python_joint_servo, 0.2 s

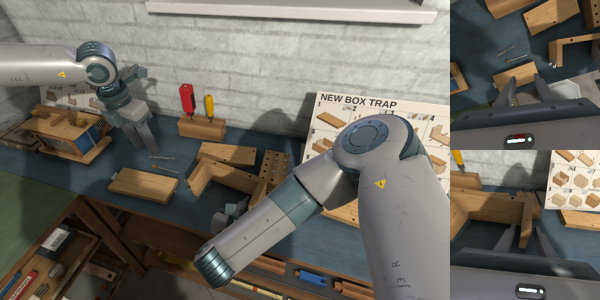R joints 95 -2 -132 122 33 -103 148, 588 -21 50, 86 -16 -48, -18 -98 0, 50. L joints 121 51 -121 108 -79 73 -139, 603 318 195, 12 -2 -99, -18 -98 0, 50. Torso joints 711. Base. Camera 226 -61 636, 67 24 -70, 30 -95 -4
right.servo_j([1.662, -0.034, -2.312, 2.123, 0.576, -1.799, 2.590])
right.gripper.move(0.050)
left.servo_j([2.112, 0.894, -2.115, 1.884, -1.373, 1.274, -2.433])
left.gripper.move(0.050)
torso.move(0.711)
base.move(0.000, 0.000, 0.000)

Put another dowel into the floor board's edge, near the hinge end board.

right.servo_j([1.667, -0.054, -2.281, 2.183, 0.613, -1.867, 2.617])
